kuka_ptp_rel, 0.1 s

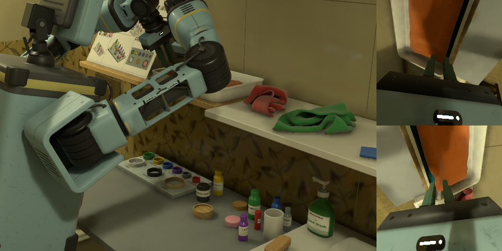R joints 130 22 -81 87 90 -99 -25, 526 -84 487, 42 1 -91, 91 1 42, 18. L joints 130 22 -81 87 90 -99 -25, 526 88 486, 41 0 -91, -91 0 -41, 19. Torso joints 485. Base. Camera -498 -1284 832, 60 74 -31, 78 -63 0

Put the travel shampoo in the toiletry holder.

R: PTP_REL {A1 0.68, A2 0.16, A3 0.56, A4 0.32, A5 0.48, A6 -0.63, A7 0.32}
R: GRIP(36.5)
L: PTP_REL {A1 0.76, A2 0.04, A3 0.32, A4 0.55, A5 0.18, A6 -0.66, A7 0.37}
L: GRIP(37.0)
